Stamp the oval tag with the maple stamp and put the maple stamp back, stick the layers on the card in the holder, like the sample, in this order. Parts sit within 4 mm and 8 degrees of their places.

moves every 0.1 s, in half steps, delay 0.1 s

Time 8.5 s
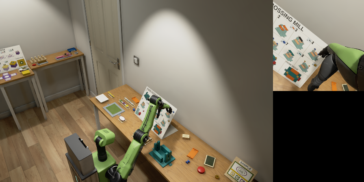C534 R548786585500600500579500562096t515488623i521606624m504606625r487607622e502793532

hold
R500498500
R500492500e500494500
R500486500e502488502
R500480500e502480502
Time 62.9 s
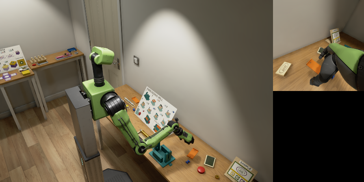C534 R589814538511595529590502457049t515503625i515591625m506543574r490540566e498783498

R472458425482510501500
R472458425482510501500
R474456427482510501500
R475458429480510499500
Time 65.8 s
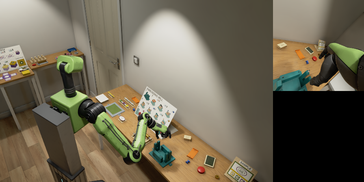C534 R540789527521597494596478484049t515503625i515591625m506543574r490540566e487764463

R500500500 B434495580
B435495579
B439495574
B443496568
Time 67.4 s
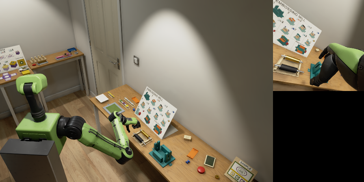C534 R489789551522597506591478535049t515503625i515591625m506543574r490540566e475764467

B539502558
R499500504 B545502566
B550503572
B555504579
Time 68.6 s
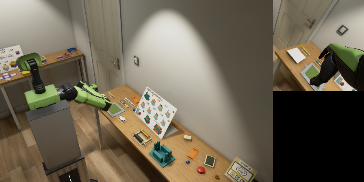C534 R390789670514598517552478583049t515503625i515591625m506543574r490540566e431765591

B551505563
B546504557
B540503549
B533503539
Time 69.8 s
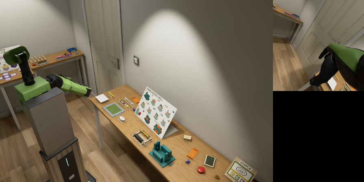C534 R329789700509597521529477593049t515503625i515591625m506543574r490540566e383764638

B530500436
R502502500 B535499424
B538498415
R502500500 B541497410
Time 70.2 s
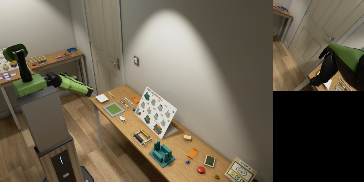C534 R344789708512597519544477587049t515503625i515591625m506543574r490540566e388764638

B543496408
B544496409
B543496413
B541496417
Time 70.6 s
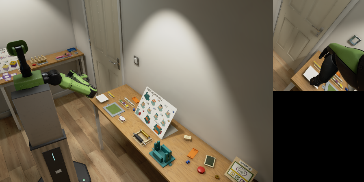C534 R370789713517597516563477574049t515503625i515591625m506543574r490540566e396764635

B538496423
B533496433
B528497444
R500498498 B522497458
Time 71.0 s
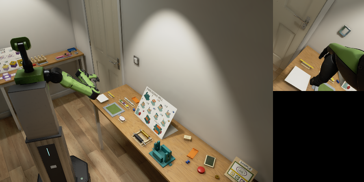C534 R393789712519597512577477560049t515503625i515591625m506543574r490540566e403764630

B516498471
B509498485
R498496500
hold
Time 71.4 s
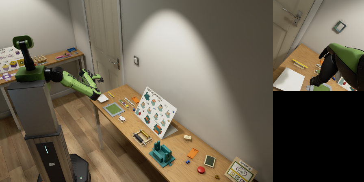C534 R401789711520597510581478554049t515503625i515591625m506543574r490540566e405764627

hold
hold
R500502500
hold
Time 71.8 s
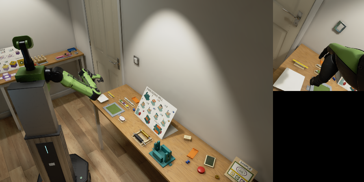C534 R401789711520597510581478554049t515503625i515591625m506543574r490540566e405764628

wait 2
Ri500501500m500500501 B500500500
Rt500496500i501504500m499501512r500499505
Rt500491500i503510500m498512533r499502526
Rt500488499i505512499m498542546r498529551
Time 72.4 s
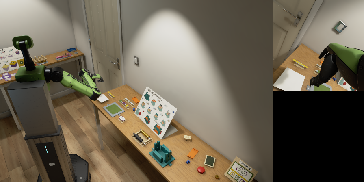C534 R401789711520597510581478554051t515502625i516592625m506543577r490539567e405764628

Rt500489499i505509499m499554537r498557548
Ri503505499m500544516r499556527
Rm500526502r499538505
Rm500512499r500518498
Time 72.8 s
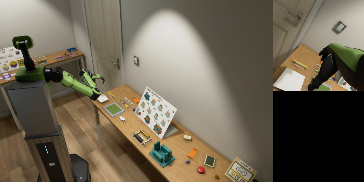C534 R401789711520597510581478554096t515488623i521605624m504594626r488589623e405764628

hold
R500508502500500502500
R501526506501500504500
R502550510499498508500
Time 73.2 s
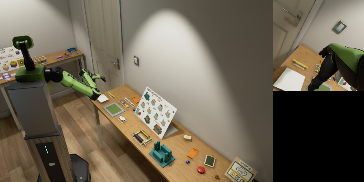C534 R401790711520597510581478554096t515488623i521606624m504606625r488606622e405764628

R501570516500496512500
R501586520500496514500
R501592520500496514500
R501594520502496514500
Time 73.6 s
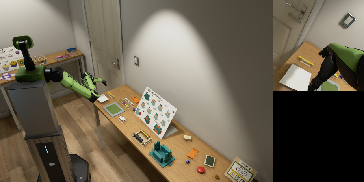C534 R401804714512599510582484556096t515488623i521606624m504606625r488607622e400769626

R501596520503498516500
R503596520503498516500
R503594520504496514500
R502582514504496512500
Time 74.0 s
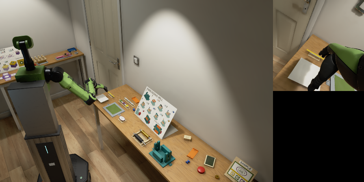C534 R401824719501599511582493557096t515488623i521606624m504606625r488607622e393775625

R501562508501498508500
R501542504501500506500
R500528500
R502518498500500502500
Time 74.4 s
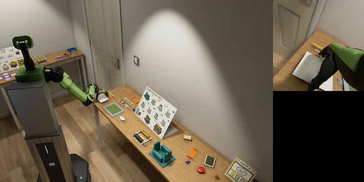C534 R400839721494599512581498558096t515488623i521606624m504606625r488607622e388779627

hold
hold
hold
R500500500t500505501i500495501m500495500r500495500
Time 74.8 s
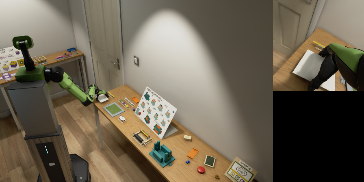C534 R401841721493599512581498559096t515488623i521606624m504606625r488607622e387779627

hold
Rt500508501i500494501m500495500r500495500
Rt500502500i500497500m500495500r500495500
Ri500499500m500495500r500495500
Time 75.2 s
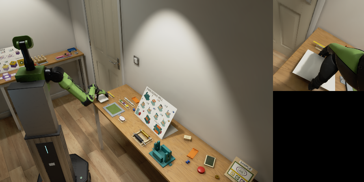C534 R401841721493599512581498558093t515492624i521601625m504601625r488601622e387779627

Rt500504501i500498500m500499500r499500500
Rt500510502i500496501r500499500
Rt500513502i500495501
Rm500499500
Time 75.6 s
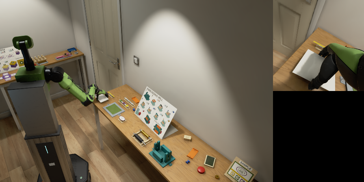C534 R401841721493599512581498558092t515493624i521601625m504600625r487600621e387779627

Rt499510502i500494502m500498501
Rr500497501
hold
hold
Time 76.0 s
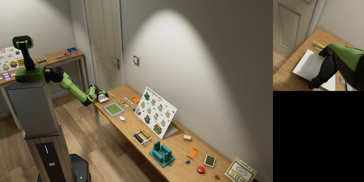C534 R401841721493599512581498558092t515493624i521601625m504600626r488600621e387779627

R500490500
R502480498502500498500m500498500r500499500
R507474491501502496500
R513474482501502496500
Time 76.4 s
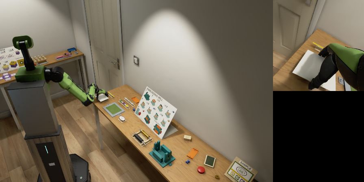C534 R401839720494599513581497558092t515493624i521601625m504599626r488600621e388778626

R530482459505504495500
R549496438508506497500
R559504424508504497500
R561506424508502497500
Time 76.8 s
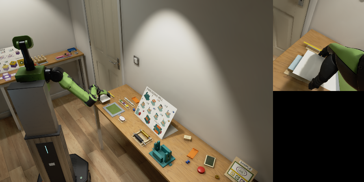C534 R409836711498599517583492555092t515493624i521601625m504599626r488601621e396773618

R561506424506500499500
R559506424504498501500i499494501r501497501
R559506424501496504500
R561506424499494506500
